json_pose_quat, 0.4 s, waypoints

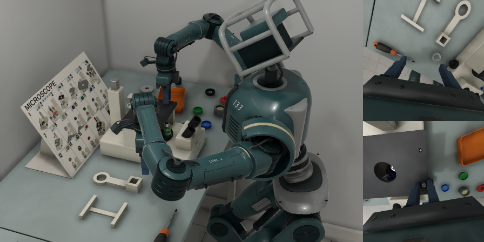R 375 -213 173, 0 0 -100, -10 -100 0, 19. L 389 155 179, 1 0 -100, 8 -100 0, 84. Base. Camera 142 1357 1161, 9 -82 -56, -99 -11 -1
{"right": {"position": [0.375, -0.213, 0.173], "rotation": [0.002, 0.999, -0.050, 0.000], "gripper": 0.019}, "left": {"position": [0.389, 0.155, 0.179], "rotation": [0.001, -0.999, -0.038, -0.003], "gripper": 0.084}, "base": [0.000, 0.000, 0.000]}

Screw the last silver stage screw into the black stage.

{"right": {"position": [0.376, -0.214, 0.172], "rotation": [0.000, 0.928, 0.372, 0.000]}, "left": {"position": [0.389, 0.155, 0.178]}}
